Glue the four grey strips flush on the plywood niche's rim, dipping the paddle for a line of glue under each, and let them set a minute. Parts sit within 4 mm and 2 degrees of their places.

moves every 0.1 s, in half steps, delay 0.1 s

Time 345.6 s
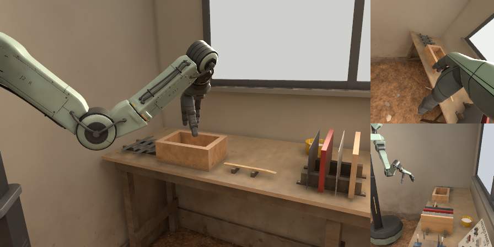C515 R500566482500600500483500599115t519487648i527625649m505626650r484626645e437550434

hold
B501500498
B505500493
B510500486
B516500478
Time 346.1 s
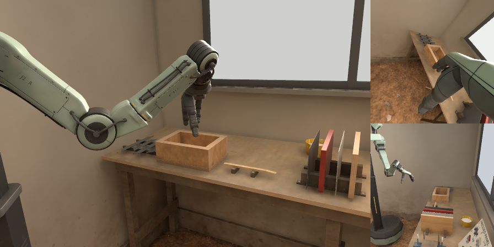C515 R501566481500600500485500599115t519487648i527625649m505626650r484626645e437550434

R500500503 B521499471
B525499465
B529499461
R501500498 B533499455
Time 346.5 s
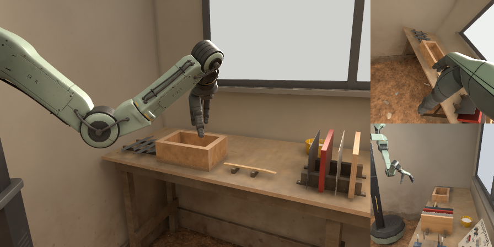C515 R507566479500600500494500600115t519487648i527625649m505626650r484626645e439550437

B536498449
B539498445
B542498443
B544497439
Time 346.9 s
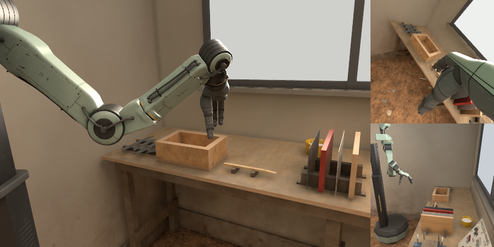C515 R517566472500600500510500599115t519487648i527625649m505626650r484626645e443550442

B546497435
B547497436
B548497435
B548497434
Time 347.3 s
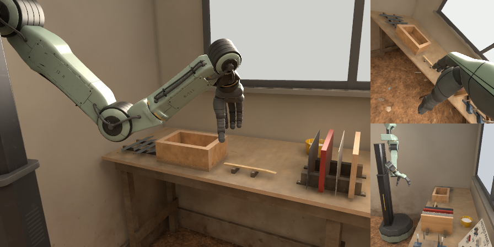C515 R528566463500600500530500595115t519487648i527625649m505626650r484626645e449550448

B547497435
B546497436
R500500497 B545497438
B543497442
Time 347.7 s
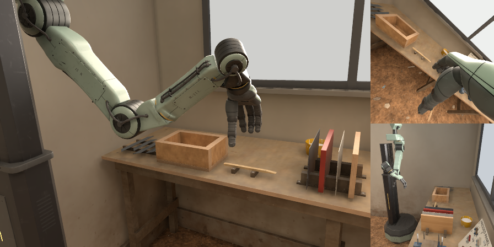C515 R536566451500600500549500587115t519487648i527625649m505626650r484626645e457550453

B541498446
B538498450
R499500502 B534498452
B529498458
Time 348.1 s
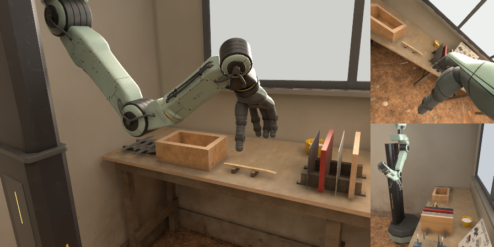C515 R542566441500600500563500578115t519487648i527625649m505626650r484626645e464550456

B525498465
B522499472
R500500500 B517499479
B512499484
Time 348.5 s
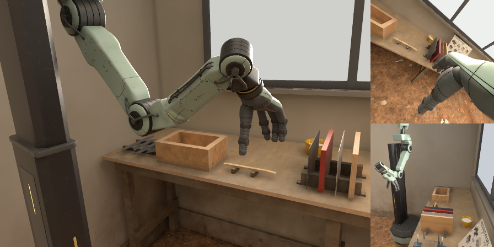C515 R544566434500600500571500571115t519487648i527625649m505626650r484626645e469550457

R499498502 B507499489
B503499494
B503499492
B509499484
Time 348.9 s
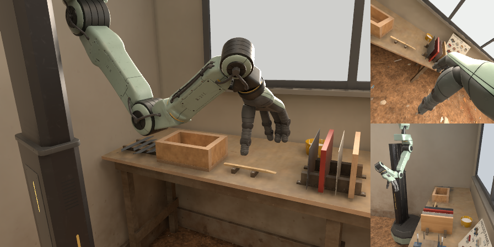C515 R545566433500600500572500569115t519487648i527625649m505626650r484626645e471550458

B515499477
B521499472
B526499466
B531498460
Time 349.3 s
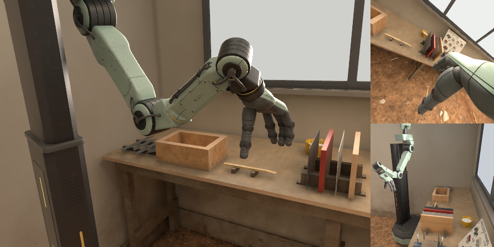C515 R545566426500600500578500562115t519487648i527625649m505626650r484626645e473550457

R500500497 B535498454
B538498450
B540498445
B542497441
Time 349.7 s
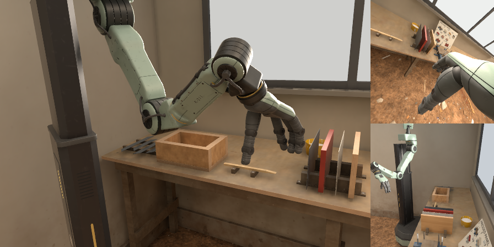C515 R546566414500600500587500549115t519487648i527625649m505626650r484626645e479550457

B544497439
B544497439
B544497439
B543497441
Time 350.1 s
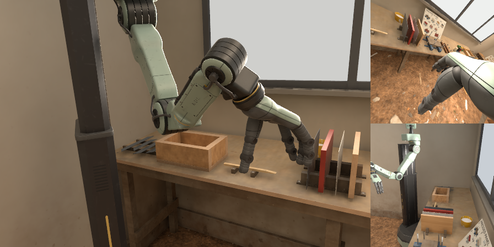C515 R543566399500600500595500531115t519487648i527625649m505626650r484626645e486550455

B541498444
B538498448
B535498452
B531499457
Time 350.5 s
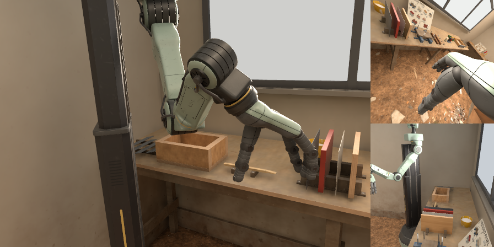C515 R539566387500600500599500513115t519487648i527625649m505626650r484626645e493550452

B527499464
R499500502 B522499470
B517499478
B511500486
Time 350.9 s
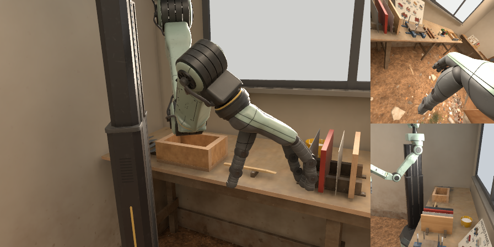C515 R536566380500600500600500502115t519487648i527625649m505626650r484626645e497550449

R500498503 B506500493
hold
hold
R498500499
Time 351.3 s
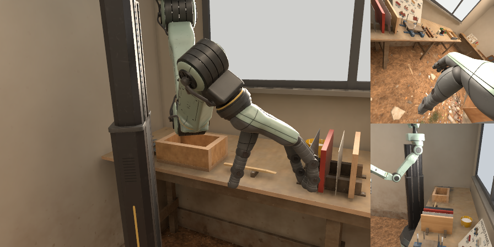C515 R536566379500600500600500500115t519487648i527625649m505626650r484626645e500550449

hold
hold
hold
hold
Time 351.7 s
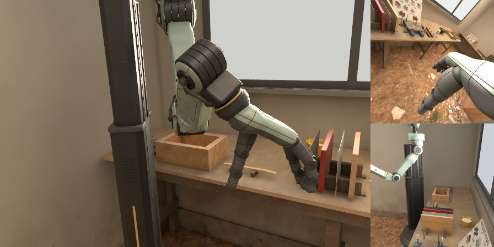C515 R536566379500600500600500500115t519487648i527625649m505626650r484626645e499550449

Ri500501500
Rt500495498i500507497m500503498r500501500
Rt497485493i500517491m500512493r500507496
Rt501476485i500524484m500516488r500515491
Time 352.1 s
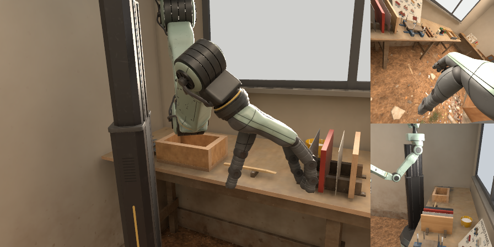C515 R535566379500600500600500500115t519485647i527627649m505627649r484627645e499550448

Rt502475482i500526479m500525482r500524483
Rt500483486i500517483m500516486r500524481
Rt500492491m500511491r500515486
Ri500503496m500506494
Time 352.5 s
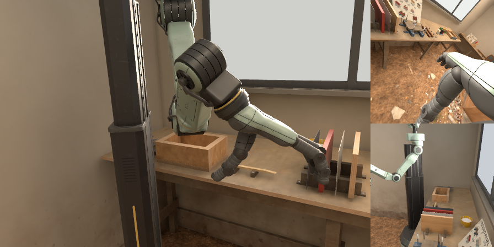C515 R536566379500600500600500500115t519458629i527654628m505651631r484652627e499550448

R502500501r500502497
R505500507498500499500t500502500i500496503m500498502r500497503
R519502528495498496500t500506504i500493507m500492508r500493507
R536502551491496493500t499508508i500490509m500489510r500490509
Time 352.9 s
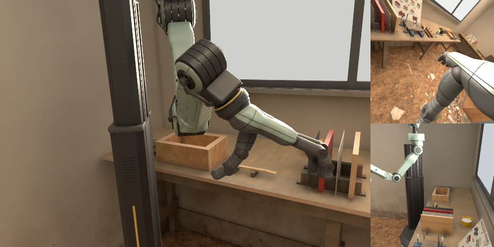C515 R537566380501600499600499500115t520458627i527653628m505654629r484654624e499550449

R551502571485496490500t500511510i500489510m500489510r500489510
R561504584483496489500t500511509i500489509m500489509r500489509
R565504589484494488500t500511507i500495504m500495504r500495504
R564504586484494488500i500495503m500495503r500495503
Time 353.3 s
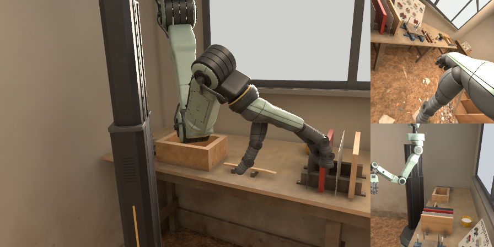C515 R549566396508599487600492503115t519470638i527640639m505640641r484641636e502560463

R563506585484496488500t500501502i500499500m500499500r500497502
R563506585486494489500t500497498i500495502m500496501
R564506586491494493500t500491495i500500501m500499501r500500501
R566506585497494495500t500497497i500499502r500500501
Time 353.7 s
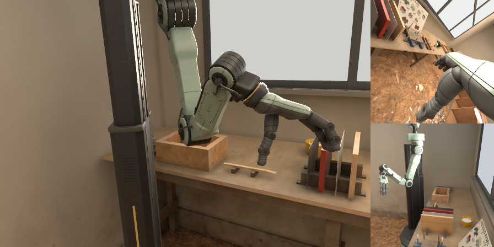C515 R564567414517596476598485509115t519473640i527637641m505637642r484638639e504569482

R565504582502494497500t500503501
R565504579506494499500t500505502r500499500
R566504580507494501500t500505503
R565502582509494502500t500508503i500494502m500497501
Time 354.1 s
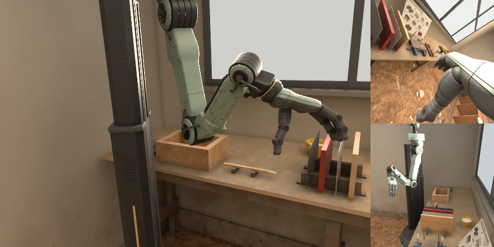C515 R578568433518596478598484512115t519474640i527637643m505637643r484637639e506572493

R565502582510494503500t500517506i500489504m500494502
R565504582510494503500t500499500i500501500m500501500
R565504582510494503500t500495498i500505498m500502499
R562504582509492502500
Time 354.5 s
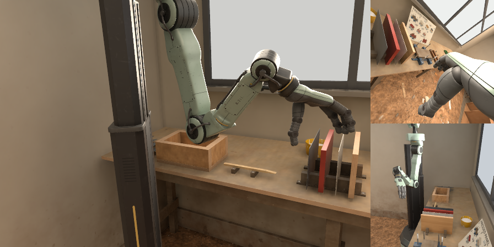C515 R593569452516598485598486516115t519482643i527632645m505635644r484637639e510573498

R560506585508494503500
R559506587508494503500t500499500
R557506589507494501500
R555506589506494502500
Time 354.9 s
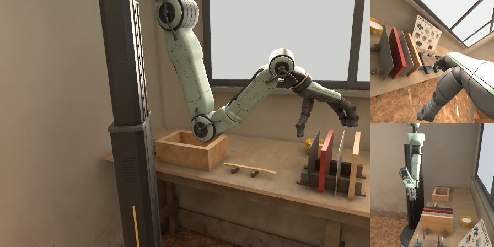C515 R607570471513599491597489519115t519476641i527636642m505636643r484637639e515573501

R551506591506494502500
R549508592504494501500
R547510596504494501500
R544510596503494502500
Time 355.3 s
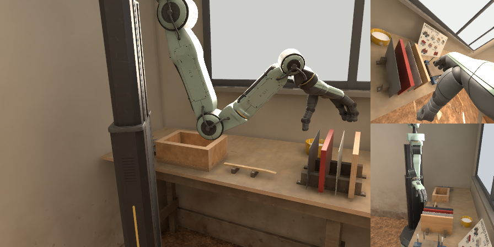C515 R618572492511599495597490523115t519476641i527636642m505636643r484637639e520572506

R541510596503496502500
R540510598503496502500
R538510597502494501500
R537510598502494501500
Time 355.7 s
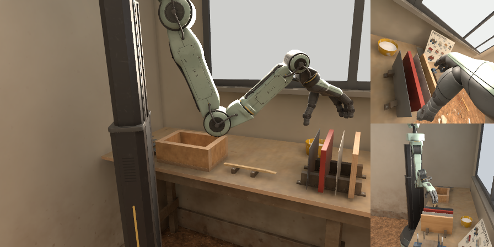C515 R627575514508600497596493526115t519476641i527636642m505636643r484637639e525571512

R537510598503494502500
R537512598503494502500
R537512598502496501500
R537512598502496501500
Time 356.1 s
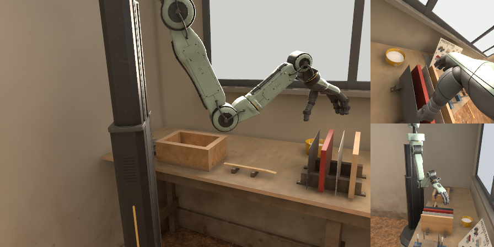C515 R635577536506600498595495530115t519476641i527636642m505636643r484637639e532569518

R537510598502494501500
R537510598502494501500
R537512598502494501500
R537512598503494502500
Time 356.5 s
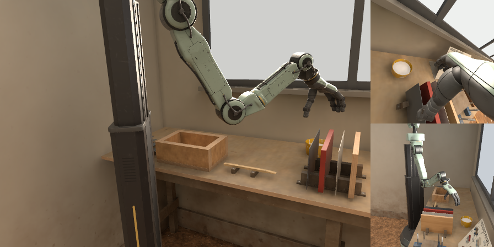C515 R643580559504600498594497534115t519476641i527636642m505636643r484637639e540565526

R538510597503496502500
R538514597502496501500
R537528593502496501500
R533544584502496501500
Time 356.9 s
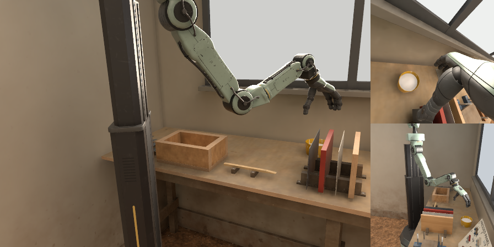C515 R652583581501600499593499538115t519476641i527636642m505636643r484637639e549558536

R526566567502496501500
R520584546
R511598524
R505600507
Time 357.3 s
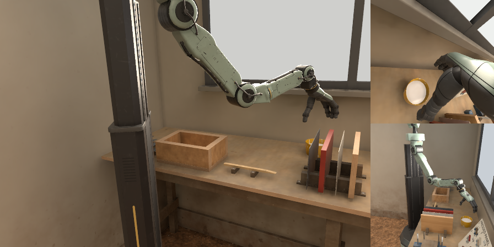C515 R657599595499600499592501540115t519476641i527636642m505636643r484637639e553552543

R502586497
R501562496
R499532494501500498500
R499510494
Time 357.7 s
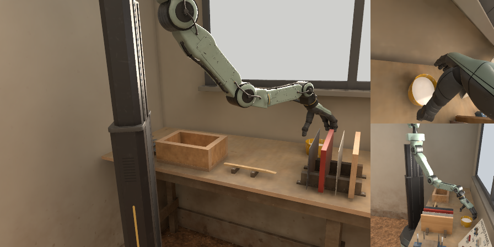C515 R657616595499600499592501540115t519476641i527636642m505636643r484637639e553553544

hold
R501500498
hold
hold
R500520497
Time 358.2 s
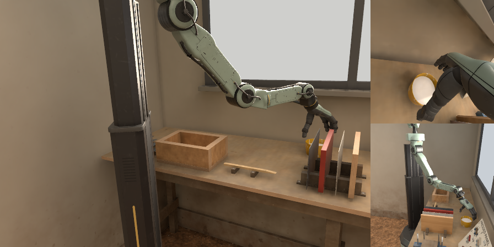C515 R657616595500600500592500540115t519476641i527636642m505636643r484637639e553553543

R501540496500498500500
R501550496
R502548497
R501544498
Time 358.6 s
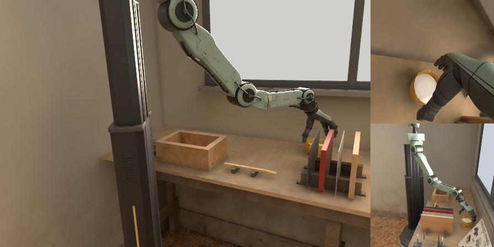C515 R657623594500600500591500541115t519476641i527636642m505636643r484637639e554552543

R500534500501500498500t500502501i500498501m500499501r500499501
R500520500t500505503i500495503m500495503r500495503
R500510500t500508505i500491505m500492505r500492505
Rt500510506i500490506m500490506r500489506
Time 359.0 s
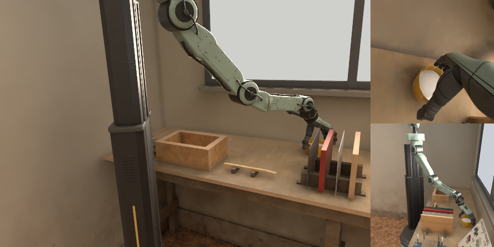C515 R657631594500600500591500541115t519478642i527635643m505635644r484636640e556550544

Rt500510505i500489505m500489504r500489504
Rt500510503i500489503m500489502r500489502
Rt501501500i501500500m500489500r500489500
Ri500502499m500489500r500489500
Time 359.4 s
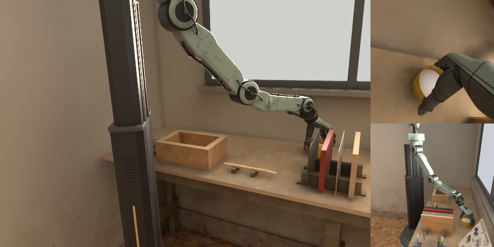C515 R657632594500600500591500541115t519486647i527625649m505622650r484622645e556550544

Rm500489500r500489500
R498500499t500507502i499490502m500499500r500499500
Rt500520504i500484504m500499500r500502500
Rt500529505i500480504m500497500
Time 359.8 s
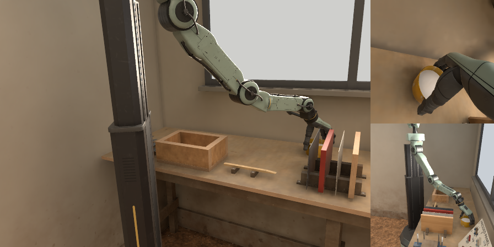C515 R657632594500600500591500541114t520485647i527625649m505613650r484610645e556550544

Ri500486503m500494500
Rt500527505i499480502m500487500r500498500
Rr500495500
R500498500
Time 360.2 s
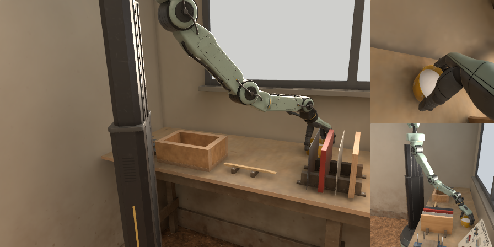C515 R657631594500600500591500541106t519492648i528619650m505616650r484614645e556550544

R497478500
R496452499i499484502m501488500r500496500
R481440498
R465438496
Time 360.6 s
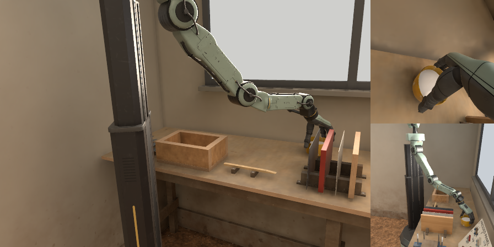C515 R657627594500600500591500541107t520490648i527616650m505615650r484609645e554552543

R439460493
R421478491
R411494491
R409496489
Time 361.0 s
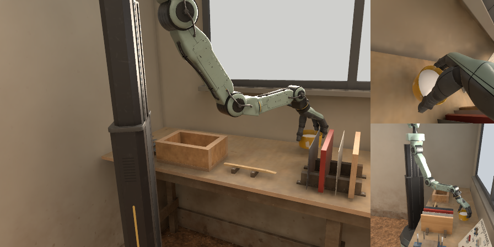C515 R644618592501600500591499540107t520490648i527616650m505615650r484609645e540562539

R407498488499500502500
R409498489
R409500489
R406500490
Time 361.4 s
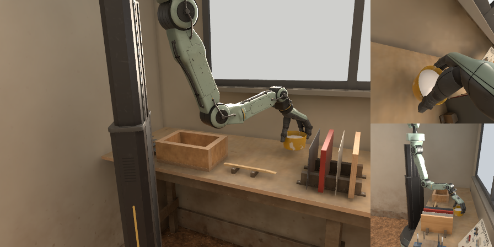C515 R624618590501600500592499540107t520490648i527616650m505615650r484609645e523571532

R407498488
R407498488
R409500489
R409500489t499528504m501487499r500497500
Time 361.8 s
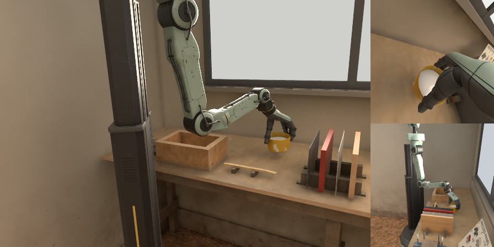C515 R603618587501600500592499540107t520490648i527616650m505615650r484609645e506575525

R408500491498500503500
R409500489
R416502490
R431508491
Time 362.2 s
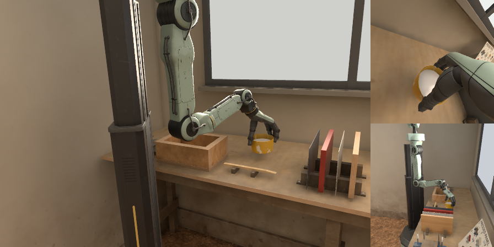C515 R583618585500600499592500540105t520491649i527616650m505615650r484608645e492576515

R455522495
R478534498
R493524499
Rt498526504
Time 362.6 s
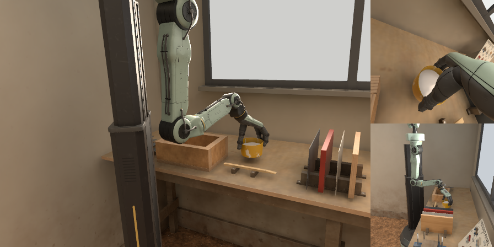C515 R572623584500600499592501540105t520491649i527615650m505615650r484608645e485575508

hold
hold
hold
R503512500498500503500
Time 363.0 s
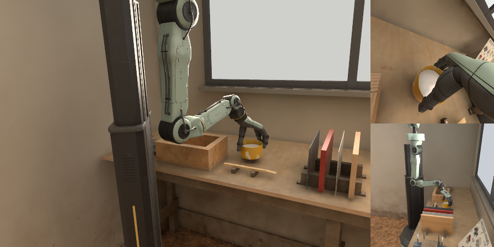C515 R572624584499600499592501540106t519490648i527615650m505615650r484608645e485575508

R506526499496500505500
R504524501496500505500
R503516500
R500512500
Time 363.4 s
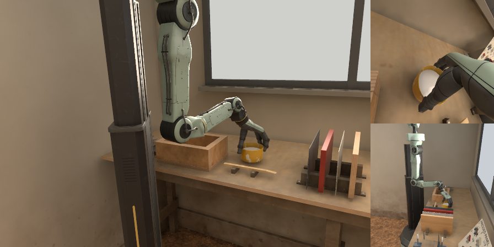C515 R573628584497600497591505540106t519490648i527615650m505615650r484608645e487576510

R498512499t499520504i499490501m501491500r501498500
R498508499t500507502i500497501m500497500r500499500
R500504500t500501500i500501500m500501500r500501500
Rt500501500
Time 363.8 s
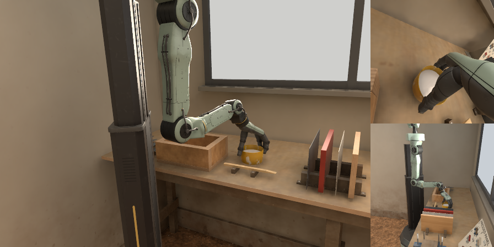C515 R573631584496600497591505540108t519488648i527616650m505616650r484609645e487576510

Rt500500499m500501500r500501500
Ri500500501r500501500
Rt500497498i500502500m500503500r500504500
Rt500492496i500505500m500508500r500509500
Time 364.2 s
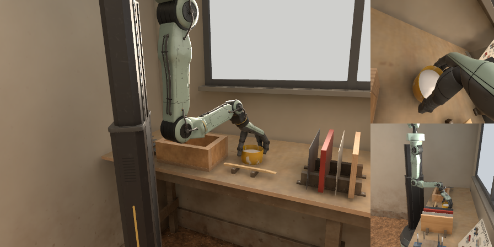C515 R573631584496600496591505540110t519488647i528618650m505617650r484610645e487576510

Rt499488494i500516494m500515496r500514500
Rt504486493i499518492m500516494r500517497
Rt498490495i499515492m500512494r500516495
Rt497496497i500505496r500512494
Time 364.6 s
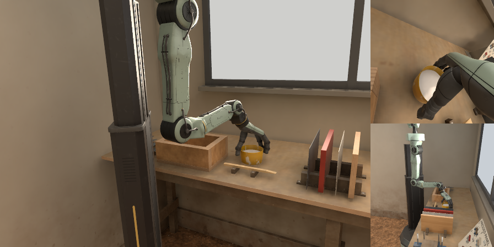C515 R573631583496600496591505540115t520477642i528632646m505631647r483624645e487576510

R500498500t498500499i500500499r500508496
R500482500t501502501
R500462500t504502502
R500446500
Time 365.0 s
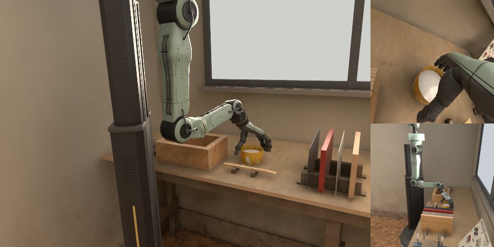C515 R573630583496600497591505540115t519473639i527637642m505637643r483637639e487576510

R500438500t500502501
R500446500
R500462500
R502480501
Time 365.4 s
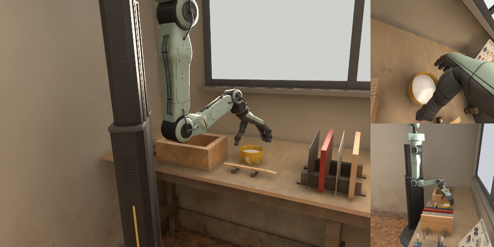C515 R573617583497600497591504540115t520476641i527637642m505637643r483637639e488576511

hold
hold
hold
R501500498 B500500501
hold
